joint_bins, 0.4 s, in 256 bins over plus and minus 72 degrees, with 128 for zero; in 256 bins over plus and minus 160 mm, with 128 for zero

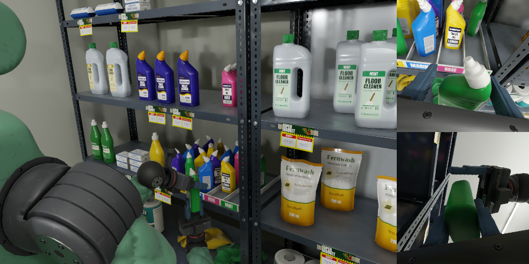R joints 21 17 -41 83 26 92 12, 701 -102 66, 0 0 100, -75 67 0, 36. L joints 20 2 -37 122 -5 -77 19, 717 -108 130, 82 -33 -46, -37 -93 1, 77. Torso joints 694. Base. Camera -236 -583 642, 86 41 -29, 41 -91 -6

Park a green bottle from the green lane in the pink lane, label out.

120 117 147 128 112 123 65 63 129 120 127 126 114 109 134 179 128 128 128 128
